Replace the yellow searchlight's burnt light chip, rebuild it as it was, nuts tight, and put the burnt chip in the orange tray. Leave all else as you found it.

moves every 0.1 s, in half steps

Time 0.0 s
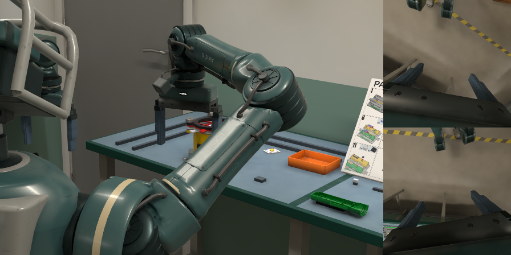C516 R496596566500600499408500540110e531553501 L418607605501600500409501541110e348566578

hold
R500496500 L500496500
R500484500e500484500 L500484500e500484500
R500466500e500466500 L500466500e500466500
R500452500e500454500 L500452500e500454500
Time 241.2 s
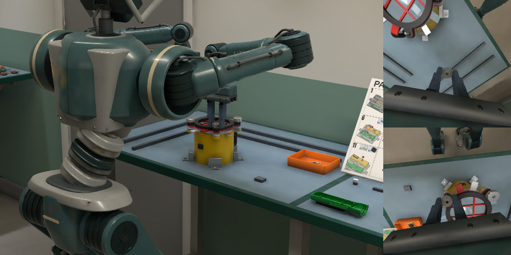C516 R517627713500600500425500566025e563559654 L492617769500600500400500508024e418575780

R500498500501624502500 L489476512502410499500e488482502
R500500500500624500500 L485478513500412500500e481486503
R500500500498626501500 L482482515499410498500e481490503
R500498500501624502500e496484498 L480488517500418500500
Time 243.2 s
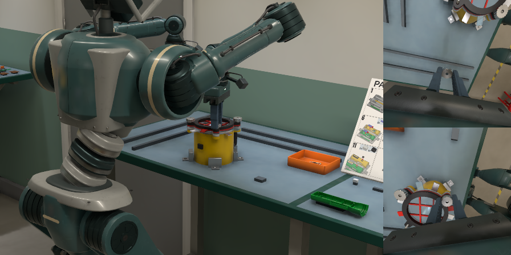C516 R517627713500600500458500409025e556542656 L486612774500600500432500427024e412571781

R500498500500530500500
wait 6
R500496500
hold
hold
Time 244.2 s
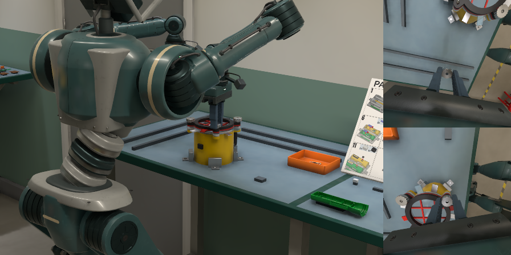C516 R517627713500600500453500412025e555540656 L486612774500600500432500427024e412571781

R500496500500450500507
R500496500500400500500
R500498500500378500500
R500502500500376500500
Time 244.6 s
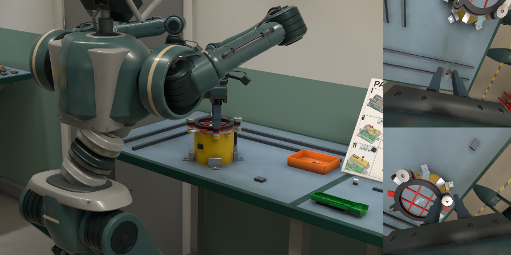C516 R517626713500600500519500402032e558544655 L486612774500600500432500427024e412571781

R500502500500376500500e509518498
R500500500502376499500
R499500498502376499500
R500500497499374498500
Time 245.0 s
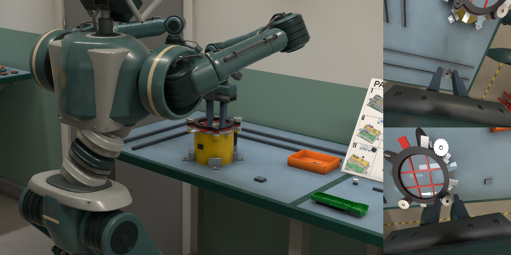C516 R517626713500600500588500453032e560548654 L486612774500600500432500427024e412571781

R502500499499376498500e506514500
R501500502500376500500
R498500501500376500500
R500502500500376500500
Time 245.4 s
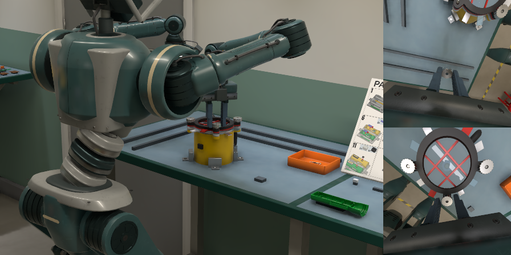C516 R517626713500600500596500529032e561552654 L486612774500600500432500427024e412571781

R500500500500374500500e506512498
R500500500500376500500
R500500500502376499500
R500502500500376500500e505510496
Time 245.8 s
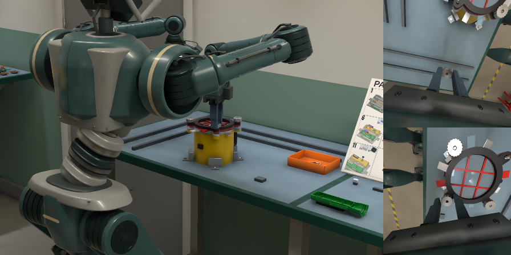C516 R517627713500600500536500593032e562555654 L486612774500600500432500427024e412571781

R500500500500376500500
R500500500500376500500
R500500500500376500500
R500500500502376499500e501510502
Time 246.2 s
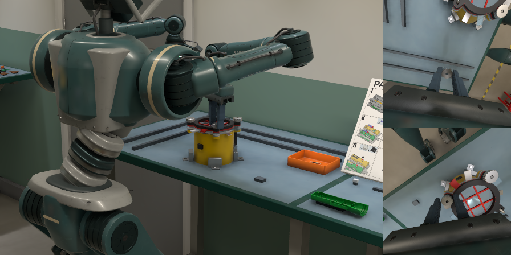C516 R517627713500600500440500580032e563558654 L486612774500600500432500427024e412571781

R500500500500376497500
R500500500499376498500
R500500500500376500500
R500500500500392500490e502506499
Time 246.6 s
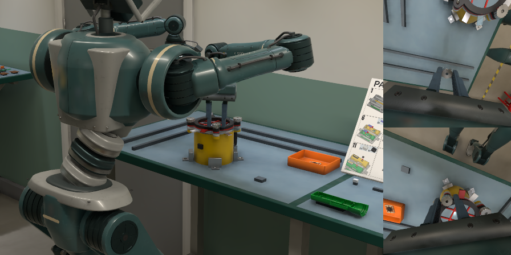C516 R517627713499600500400499504031e564561654 L486612774500600500432500427024e412571781

R502500499500476500500
R500500500500566500500
R500500500500614500500e499488498
R500500500500624500500
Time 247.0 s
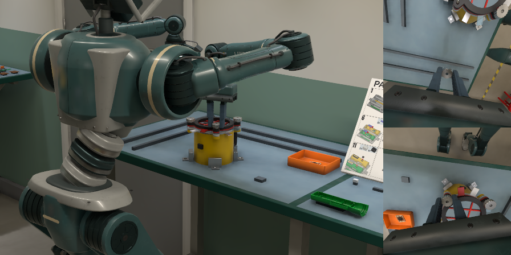C516 R517627713500600500407500537025e563560654 L486612774500600500432500427024e412571781

R500500500500624500500
R500500500500624500500e497486500
R500500500501624502500
R500500500501624502500
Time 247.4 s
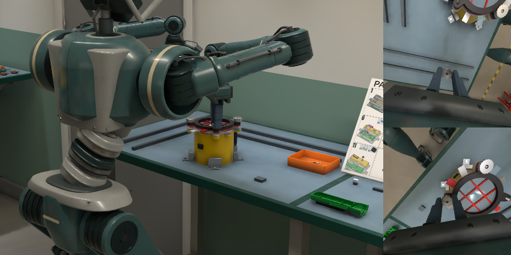C516 R517627713500600500471500596025e563557654 L486612774500600500432500427024e412571781

R500500500501624502500e496484501
R500500500500624500500
R500500500500624500500
R500500500500624500500e496486501
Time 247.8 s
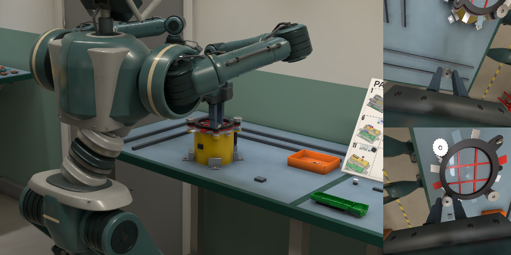C516 R517627713501600500566500575025e562554654 L486612774500600500432500427024e412571781

R500500500501624502500
R500500500501624502500e494482500
R500500500500624503500
R500500500498624501500
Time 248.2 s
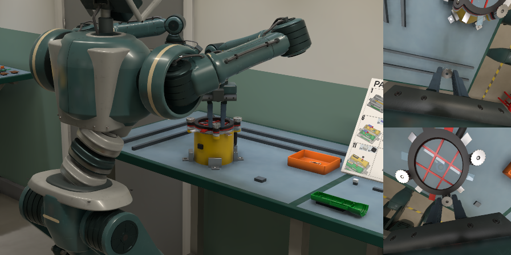C516 R517627713500600500600500495025e561551654 L486612774500600500432500427024e412571781

R500500500498622501500e491480502
R500500500500624500500
R500500500500626500500
R500500500500624500500
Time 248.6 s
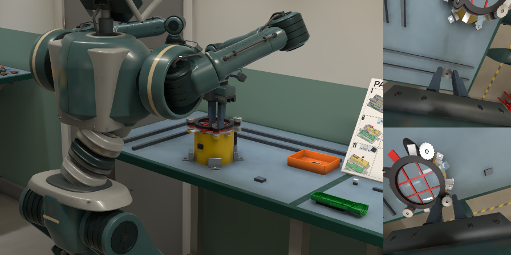C516 R517627713500600500567500426025e559547655 L486612774500600500432500427024e412571781

R500500500500622500500e488476502
R500500500500622500500
R498498501500624500500
R498498501501618502500
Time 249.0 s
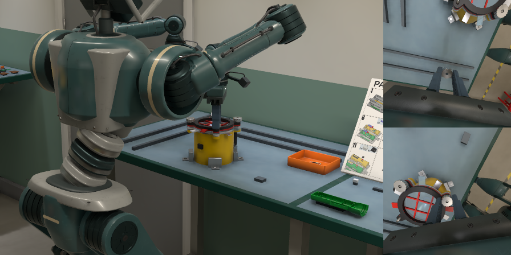C516 R517627713500600500475500403025e557543655 L486612774500600500432500427024e412571781

R498498501501576502500
hold
R500498500500504500500
hold
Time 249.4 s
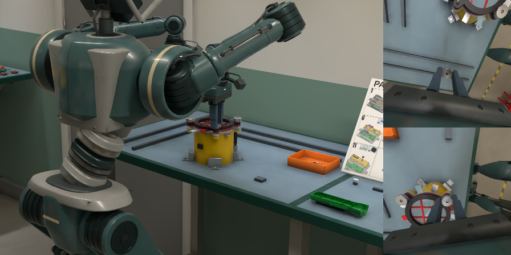C516 R517627713500600500453500412025e556541655 L486612774500600500432500427024e412571781

R500498500500492500510
R500498500500450500507e503504500
R500500500500406500500
R500502500500382500500
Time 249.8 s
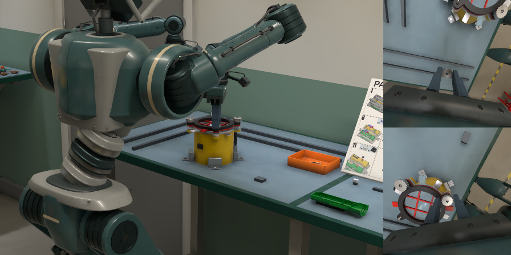C516 R517627713500600500497500400032e557543655 L486612774500600500432500427024e412571781

R502502499499376498500
R502500499500376497500e509518498
R500500500500376500500
R500500500500374500500
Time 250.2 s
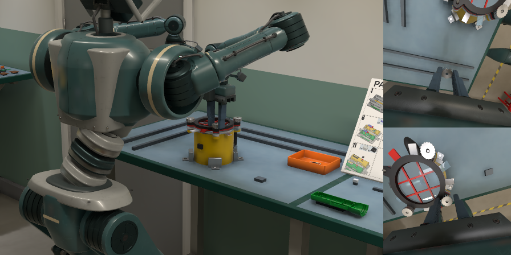C516 R517627713500600500576500435032e559547655 L486612774500600500432500427024e412571781

R500500500500376500500e507518499
R500500500500376500500
R500500500502376499500
R500502500502376499500e504514499
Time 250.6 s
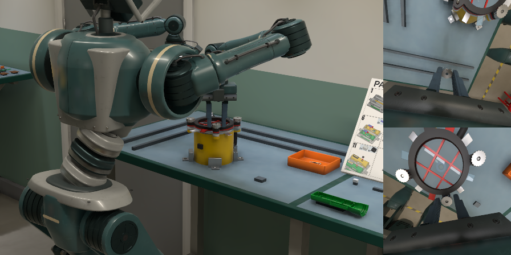C516 R517627713500600500600500508032e561552654 L486612774500600500432500427024e412571781

R500500500500376500500
R500500500499376498500
R500500500500376500500
R500500500500374500500e503510500
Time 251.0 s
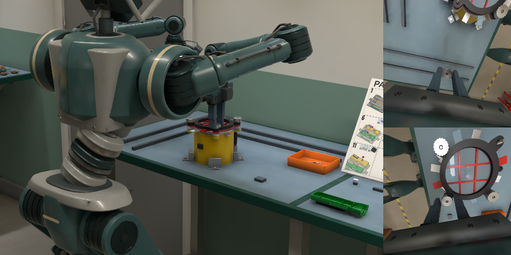C516 R517627713500600500556500583032e562555654 L486612774500600500432500427024e412571781

R500500500500376500500
R500500500502376499500
R500500500500376500500
R500500500499376498500e503508500
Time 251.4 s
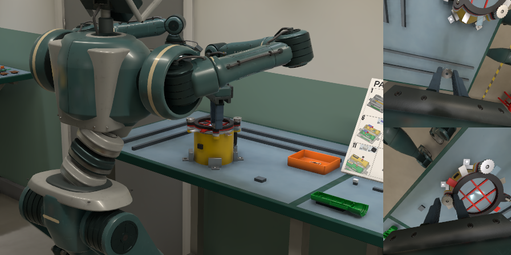C516 R517627713500600500460500592032e563558654 L486612774500600500432500427024e412571781

R500500500500376500500
R500502500500374500500
R502502499500376500500e503510497
R500500500502376499500
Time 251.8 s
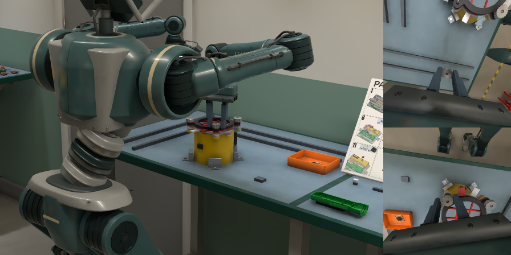C516 R517627713499600500403499525032e564560654 L486612774500600500432500427024e412571781

R500500500502394499490
R500500500499476498500
R500500500500566500500e497490503
R500500500500614500500
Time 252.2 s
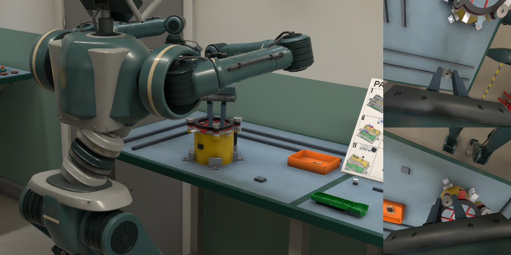C516 R517627713500600500401500515025e564560654 L486612774500600500432500427024e412571781

R500500500500624500500
R500498500500624500500e497486500
R500500500500626500500
R500500500501626502500
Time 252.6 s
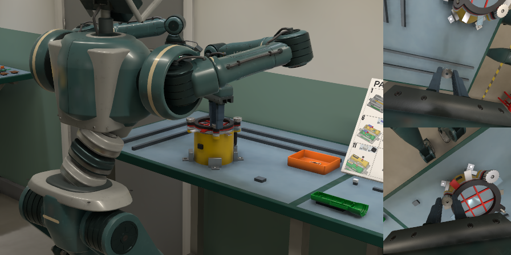C516 R517627713501600500461500592025e563558654 L486612774500600500432500427024e412571781

R500498500501624502500e496488501
R500498500501624502500
R500498500500624500500e496482501
R500498500500624500500
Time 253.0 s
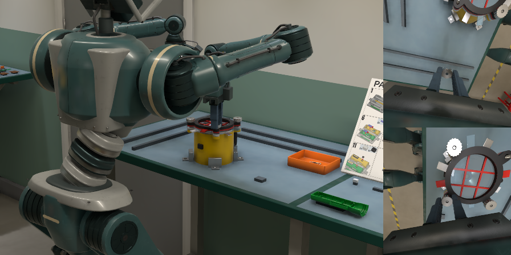C516 R517627713501600500547500588025e562555654 L486612774500600500432500427024e412571781

R500498500500624500500e496480498
R500498500501624502500
R500498500501626502500
R500498500501626502500e494482500
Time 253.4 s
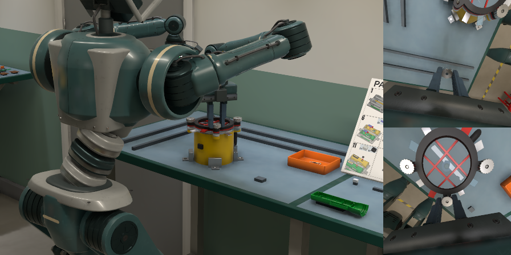C516 R517627713500600500598500518025e561553654 L486612774500600500432500427024e412571781

R500498500498622501500
R500498500498624501500
R500498500500624500500e493480501
R500498500500626500500
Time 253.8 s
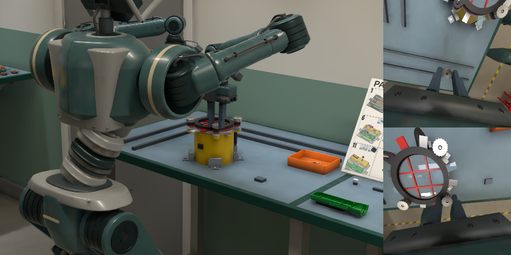C516 R517627713500600500576500435025e560549655 L486612774500600500432500427024e412571781

R500498500500624500500
R500498500501626502500e490480501
R500498500501622502500
R498498501500624500500e487474503
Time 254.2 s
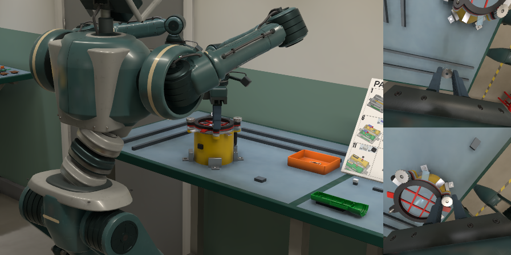C516 R517627713500600500496500400025e558545655 L486612774500600500432500427024e412571781

R498498501498616501500
R500498500500576500500
hold
R500498500500504500500
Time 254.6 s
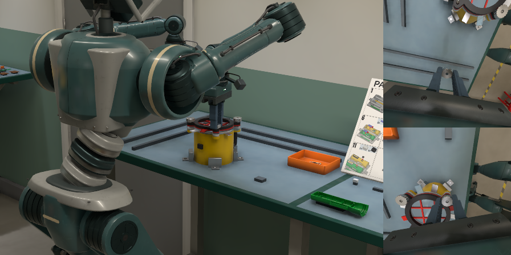C516 R517627713500600500453500412025e556542655 L486612774500600500432500427024e412571781

hold
R500498500500492500507
R500498500500450500500
R500498500500404500500
